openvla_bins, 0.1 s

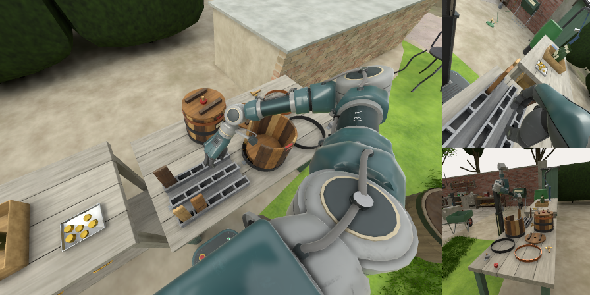R -17 56 663, 0 53 85, -77 54 -34, 31, tips 15 24 125, 24 70 126, 6 70 126, -10 40 66, -22 39 60. Base. Head -31 58. Camera 834, 0 -53 -85

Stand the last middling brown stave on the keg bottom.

121 144 118 128 111 100 83 128 128 128 128 128 128 128 128 128 128 128 128 128 128 128 128 128 128 128 128
